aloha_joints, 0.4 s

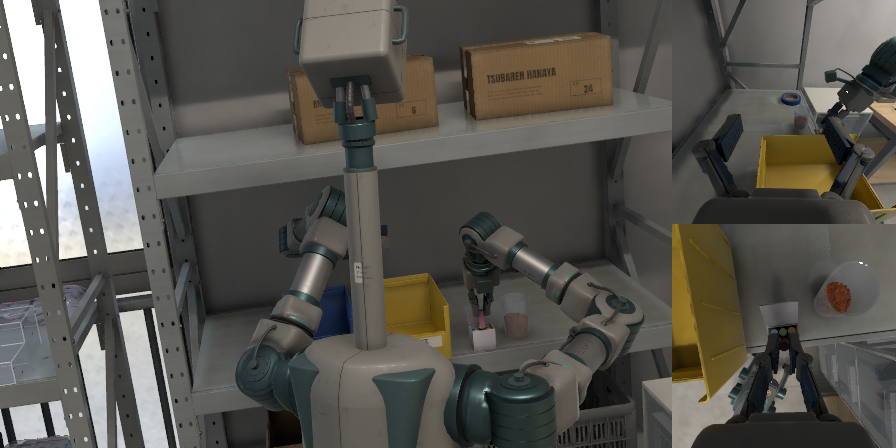R joints 96 13 -65 91 -109 96 42, 561 41 1055, 38 22 -90, 50 -86 0, 11. L joints 141 -7 131 93 115 111 -119, 594 265 1198, 51 -86 -7, -86 -51 1, 96. Torso joints 277. Base. Camera -1108 -674 1744, 82 52 -25, 50 -86 -12
[2.465, -0.116, 2.290, 1.615, 2.003, 1.940, -2.075, 1.00, 1.681, 0.227, -1.132, 1.580, -1.896, 1.680, 0.739, 0.12, 0.277, 0.000, 0.000, 0.000]

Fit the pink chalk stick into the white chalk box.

[2.465, -0.116, 2.290, 1.614, 2.003, 1.940, -2.075, 1.00, 1.673, 0.230, -1.137, 1.585, -1.901, 1.674, 0.740, 0.08, 0.277, 0.000, 0.000, 0.000]
